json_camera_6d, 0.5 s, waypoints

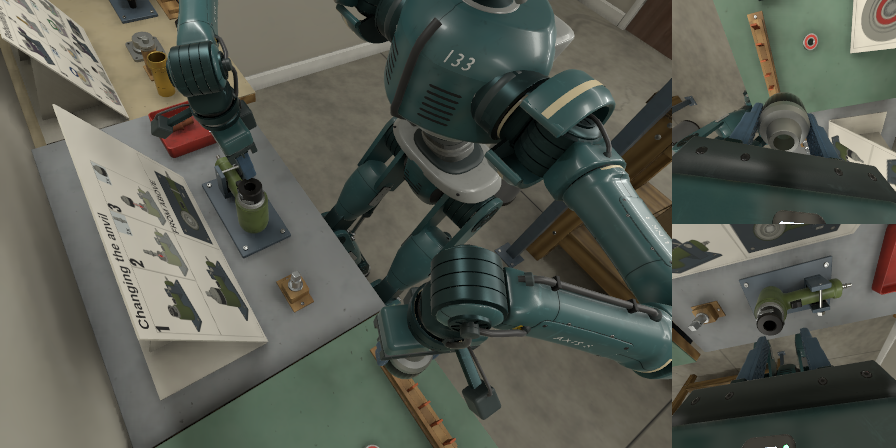R -166 -110 713, 6 43 90, -54 -74 40, 45. L 93 168 530, -11 54 84, -98 6 -16, 58. Base. Camera 737, 11 -54 -83
{"right": {"position": [-0.166, -0.110, 0.713], "rotation": [-0.838, 0.512, -0.188, -0.542, -0.741, 0.396], "gripper": 0.045}, "left": {"position": [0.093, 0.168, 0.530], "rotation": [0.136, 0.841, -0.524, -0.985, 0.057, -0.163], "gripper": 0.058}, "base": [0.000, 0.000, 0.000]}

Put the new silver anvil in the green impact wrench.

{"right": {"position": [-0.093, 0.005, 0.670], "rotation": [-0.835, 0.421, -0.354, -0.542, -0.738, 0.402], "gripper": 0.045}, "left": {"position": [0.093, 0.168, 0.530], "rotation": [0.136, 0.841, -0.524, -0.985, 0.057, -0.164], "gripper": 0.048}, "base": [0.000, 0.000, 0.000]}
